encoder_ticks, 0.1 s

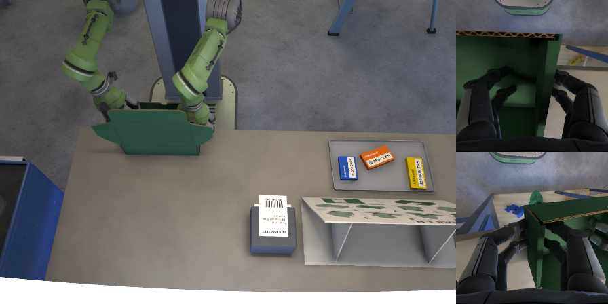R joints 1 -28 56 73 59 -119 -47, 440 -123 852, 8 32 -95, -1 95 32, 17, tips 19 -13 144, 18 20 145, -18 20 145, -18 -12 144. L joints -15 -7 36 74 135 130 59, 467 88 837, 1 -3 -100, -1 100 -3, 61, tips 18 35 146, 18 -42 147, -18 -35 147, -18 35 146. Torso joints 758. Base. Camera 1077 210 1898, -45 -1 -89, -2 100 0
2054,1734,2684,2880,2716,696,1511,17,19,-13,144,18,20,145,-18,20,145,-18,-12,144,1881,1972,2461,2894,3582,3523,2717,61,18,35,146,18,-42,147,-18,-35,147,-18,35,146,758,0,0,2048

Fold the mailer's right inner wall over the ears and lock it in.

2057,1736,2686,2878,2717,691,1513,2,19,4,136,18,-8,132,-18,-11,130,-18,14,129,1870,1975,2446,2880,3562,3504,2731,33,18,35,146,18,-14,144,-18,-33,148,-18,36,146,757,0,0,2048
